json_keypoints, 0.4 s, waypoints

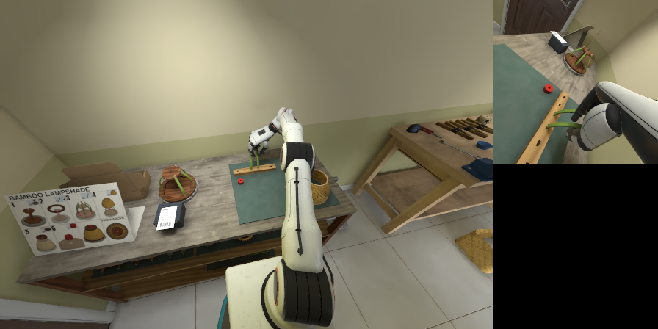R 777 -76 126, 11 5 -99, -1 100 4, 5, tips 21 47 176, 22 86 178, 9 61 105, -14 57 94, -30 56 85. Base. Camera 23 140 823, 69 -14 -71, -19 -98 0
{"arm": {"points": [764.5, -81.7, 245.6, 777.4, -89.0, 125.8, 777.3, -63.5, 126.9], "thumb": [21.4, 46.8, 176.4], "index": [22.1, 85.6, 178.2], "middle": [8.9, 61.4, 105.1], "ring": [-14.3, 56.9, 93.6], "little": [-30.0, 55.5, 84.8]}, "base": [0.0, 0.0, 0.000]}

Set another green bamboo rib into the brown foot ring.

{"arm": {"points": [765.6, -81.7, 246.5, 777.8, -86.2, 126.7, 777.7, -66.2, 127.6], "thumb": [21.4, 50.9, 176.4], "index": [23.2, 79.2, 178.2], "middle": [8.5, 62.2, 104.5], "ring": [-14.4, 57.6, 93.4], "little": [-29.5, 55.6, 84.9]}, "base": [-0.1, 0.1, 0.000]}
